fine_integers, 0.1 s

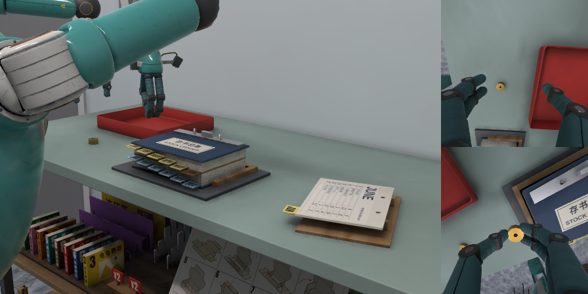R 509 28 121, 0 -1 -100, -39 -92 1, 16, tips 0 -17 145, 12 16 146, -12 16 147. L 528 299 123, -1 1 -100, 100 2 -1, 94, tips 0 56 146, 12 -55 147, -12 -55 147. Base. Camera -365 -964 406, 72 63 -28, 66 -75 1
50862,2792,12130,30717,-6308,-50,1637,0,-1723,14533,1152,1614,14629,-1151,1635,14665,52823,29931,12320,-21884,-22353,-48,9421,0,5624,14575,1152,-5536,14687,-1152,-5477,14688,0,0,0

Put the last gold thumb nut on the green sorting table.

50240,6332,11072,28767,-12543,29,185,0,-705,14142,1152,978,14417,-1151,799,14373,52818,29931,12319,-21888,-22358,-43,9516,0,5648,14571,1152,-5575,14682,-1152,-5516,14683,-3,2,1
